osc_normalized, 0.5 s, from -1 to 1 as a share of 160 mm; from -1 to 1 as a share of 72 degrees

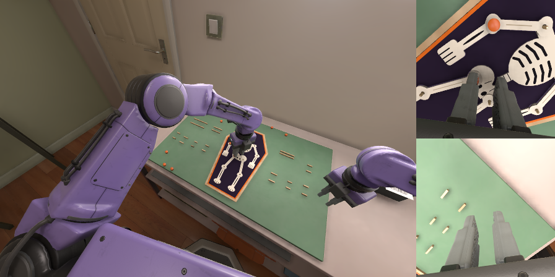R 396 -305 900, 0 0 -100, -78 -63 0, 22. L 536 2 842, 0 1 -100, 59 -81 -1, 22. Base. Head 16 50. Camera 118 22 1411, 62 18 -77, 28 -96 0

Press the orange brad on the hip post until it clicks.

[0.000, 0.000, 0.000, 0.000, 0.000, 0.000, 0.54, -0.185, 0.337, 0.257, 0.000, 0.000, 0.000, 0.53, 0.000, 0.000, 0.000, 0.000, 0.000]
